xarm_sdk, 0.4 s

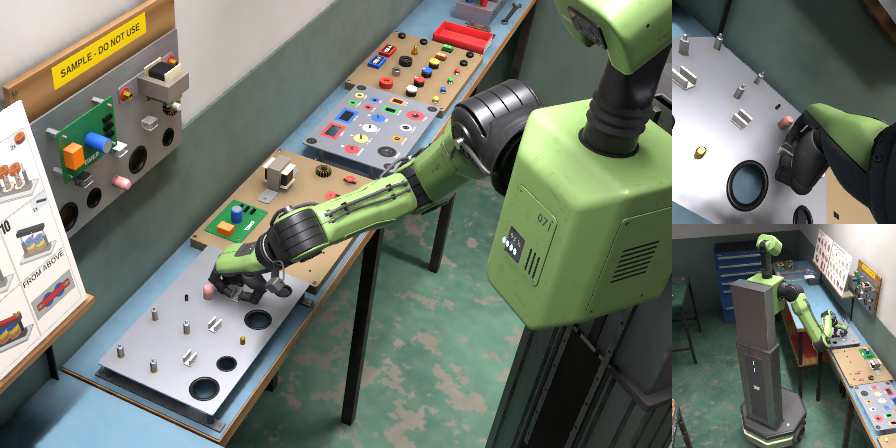R 361 -381 16, -6 -9 -99, 67 -74 3, 2, tips 16 35 104, 18 60 109, 6 45 63, -10 43 56. Base. Camera 698 562 1011, -37 -68 -63, -90 42 8
arm.set_servo_cartesian([361.3, -380.9, 15.7, 178.5, 5.7, 42.0])
arm.set_gripper_position(19)
arm.move_thumb(16.2, 35.2, 104.0)
arm.move_index(18.1, 60.0, 109.1)
arm.move_middle(6.4, 44.8, 63.0)
arm.move_ring(-10.0, 43.5, 55.9)
base.move(0.0, 0.0, 0.0)

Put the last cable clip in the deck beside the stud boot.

arm.set_servo_cartesian([361.5, -383.2, 4.3, 179.1, 5.8, 42.1])
arm.set_gripper_position(2)
arm.move_thumb(21.2, 58.5, 90.7)
arm.move_index(24.2, 32.6, 88.4)
arm.move_middle(6.4, 44.9, 63.0)
arm.move_ring(-10.0, 43.6, 55.9)
